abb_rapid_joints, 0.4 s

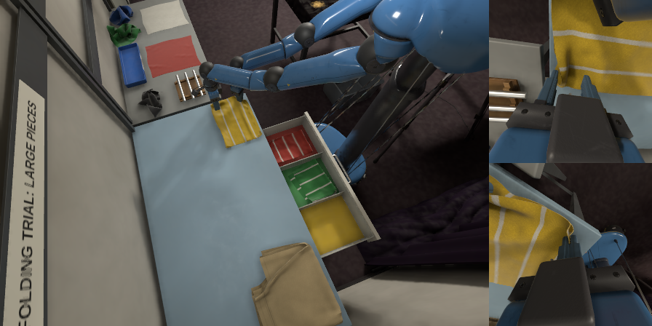R joints -34 53 27 2 -79 39, 590 142 815, -1 4 -100, -9 -99 -4, 3. L joints 1 50 37 -2 -89 -142, 689 236 834, -3 3 -100, -63 77 4, 47. Torso joints 654. Base. Camera 209 892 1826, 19 -36 -91, -92 -38 -4
T_ROB_R: MoveAbsJ [-34.3,53.1,26.8,2.2,-79.0,39.3], vmax, fine, tool0;
T_ROB_R: g_MoveTo 3.3;
T_ROB_L: MoveAbsJ [1.3,49.9,36.9,-1.6,-88.7,-141.8], vmax, fine, tool0;
T_ROB_L: g_MoveTo 46.8;
Set_torso [653.8];
Set_base [0.0,0.0,0.0];

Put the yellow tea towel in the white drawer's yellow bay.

T_ROB_R: MoveAbsJ [-32.8,48.5,36.0,6.1,-81.1,37.4], vmax, fine, tool0;
T_ROB_R: g_MoveTo 0.0;
T_ROB_L: MoveAbsJ [1.2,50.9,34.6,-1.6,-87.4,-141.6], vmax, fine, tool0;
